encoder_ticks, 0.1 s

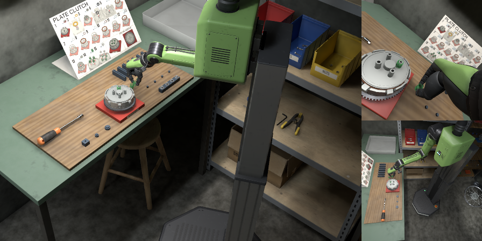R joints -8 20 101 -60 32, 443 -309 943, 0 -2 -100, 92 -40 1, 4, tips 16 32 125, 16 59 126, 6 44 67, -10 41 59. Torso joints 930. Base. Camera -80 1304 2317, 14 -71 -69, -97 -22 4
1960,2274,3195,1368,2409,4,16,32,125,16,59,126,6,44,67,-10,41,59,930,0,0,2048

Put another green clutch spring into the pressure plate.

2011,2230,3233,1299,2326,0,16,42,122,17,50,124,6,44,65,-10,42,58,930,0,0,2048
